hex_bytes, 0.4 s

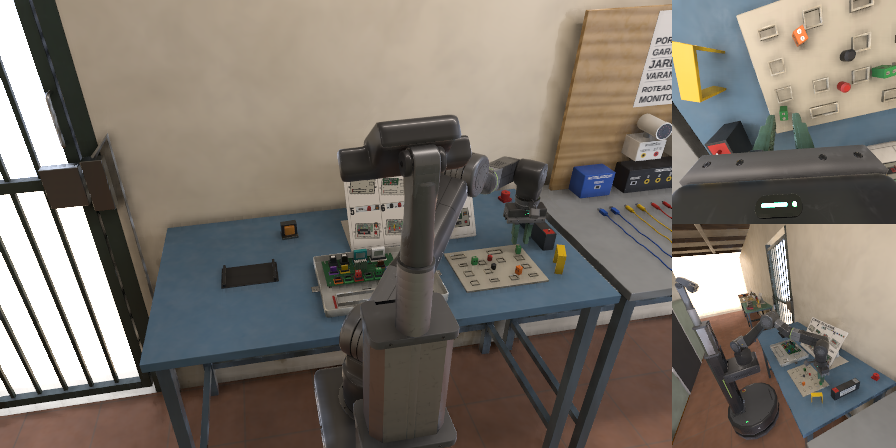R 535 893 1321, 0 100 0, -100 0 0, 24. Base. Camera 1771, -2 53 85, 100 3 0

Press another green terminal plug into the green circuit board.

8017FA9197DD7ED81CC8D800800800
